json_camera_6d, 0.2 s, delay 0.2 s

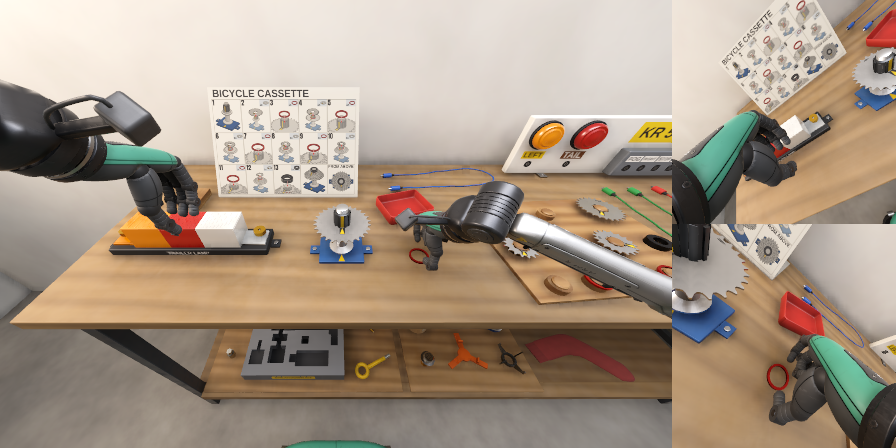R 188 63 496, 1 75 66, 0 -66 75, 31, tips 15 15 107, 16 79 108, 7 43 74, -10 40 66, -21 39 60. L -234 -10 339, -1 73 68, 0 68 -73, 26, tips 15 -26 124, 21 -68 125, 4 -67 125, -12 -68 122, -28 -70 109. Base. Head 0 33. Camera 1275, 0 -75 -67
{"right": {"position": [0.188, 0.063, 0.496], "rotation": [-1.000, 0.013, 0.006, -0.004, -0.659, 0.752], "gripper": 0.031, "thumb": [0.015, 0.015, 0.107], "index": [0.016, 0.079, 0.108], "middle": [0.007, 0.043, 0.074], "ring": [-0.010, 0.040, 0.066], "little": [-0.021, 0.039, 0.060]}, "left": {"position": [-0.234, -0.010, 0.339], "rotation": [1.000, 0.006, 0.001, -0.004, 0.679, -0.734], "gripper": 0.026, "thumb": [0.015, -0.026, 0.124], "index": [0.021, -0.068, 0.125], "middle": [0.004, -0.067, 0.125], "ring": [-0.012, -0.068, 0.122], "little": [-0.028, -0.070, 0.109]}, "base": [0.000, 0.000, 0.000], "head": [0.001, 0.574]}

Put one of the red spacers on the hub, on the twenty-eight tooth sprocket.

{"right": {"position": [0.189, 0.070, 0.508], "rotation": [-1.000, 0.013, 0.006, -0.004, -0.659, 0.752], "gripper": 0.031, "thumb": [0.015, 0.015, 0.107], "index": [0.015, 0.079, 0.108], "middle": [0.007, 0.044, 0.073], "ring": [-0.010, 0.040, 0.066], "little": [-0.022, 0.039, 0.060]}, "left": {"position": [-0.234, -0.010, 0.339], "rotation": [1.000, 0.006, 0.001, -0.004, 0.679, -0.734], "gripper": 0.026, "thumb": [0.015, -0.026, 0.124], "index": [0.021, -0.067, 0.125], "middle": [0.004, -0.066, 0.125], "ring": [-0.012, -0.068, 0.122], "little": [-0.028, -0.070, 0.109]}, "base": [0.000, 0.000, 0.000], "head": [0.002, 0.575]}
